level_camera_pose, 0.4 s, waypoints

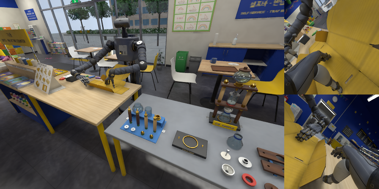R -638 552 1198, 46 82 -34, 66 -57 -49, 76, tips 15 1 124, 21 92 125, 4 92 125, -12 93 121, -28 93 108. L -382 599 1235, -3 100 2, 69 4 -73, 96, tips 15 12 123, 21 -106 124, 4 -106 125, -13 -107 122, -28 -103 103. Base. Camera 1394, -2 51 86, 100 4 0
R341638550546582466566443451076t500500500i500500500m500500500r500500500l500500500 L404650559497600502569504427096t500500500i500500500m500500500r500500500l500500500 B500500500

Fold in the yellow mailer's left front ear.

R347634559546582466566443451076l500501499 L405652559497600504569505428088t502492503m499506501r500501500l500499500
